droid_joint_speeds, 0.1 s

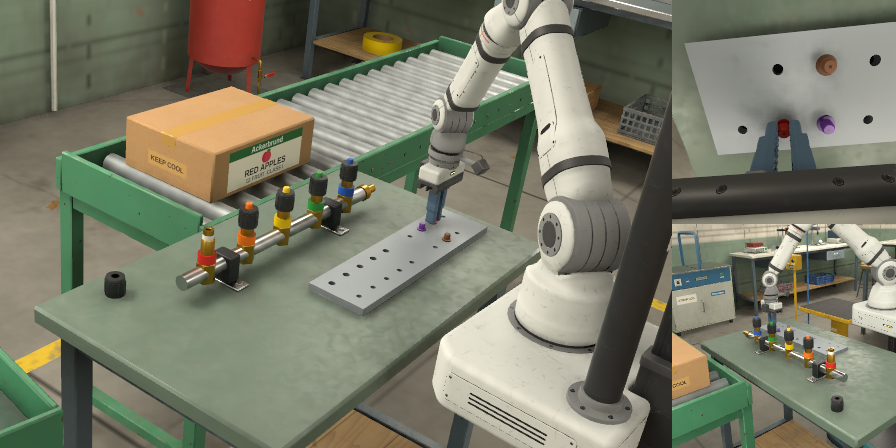R joints 35 41 107 0 33 -38, 486 -299 33, 0 0 -100, -6 100 0, 11. Torso joints 520. Base. Camera -378 1245 866, 52 -73 -45, -77 -63 12

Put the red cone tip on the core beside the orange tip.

[-0.04, -0.17, 0.03, 0.00, 0.14, 0.04, 0.94, 0.000, 0.000, 0.000, 0.00]
